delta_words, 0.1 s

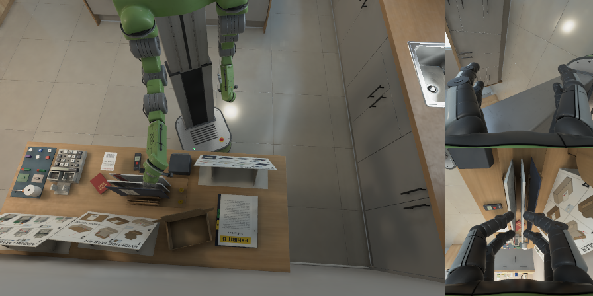R -351 1119 284, -37 93 3, -5 1 -100, 13, tips 19 -15 147, 18 15 147, -18 15 147, -18 -15 146. L 3 1501 1106, -16 58 80, 18 82 -55, 126, tips 19 74 147, 18 -74 146, -18 -74 147, -18 74 147. Base. Camera 2199, 0 93 36, 100 0 0

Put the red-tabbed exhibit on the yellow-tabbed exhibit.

R down 1 near 1 open 1t500500500i500500500m500500500r500500500 L near 1 tipaway 0t500500500i500500500m500500500r500500500 B485509500
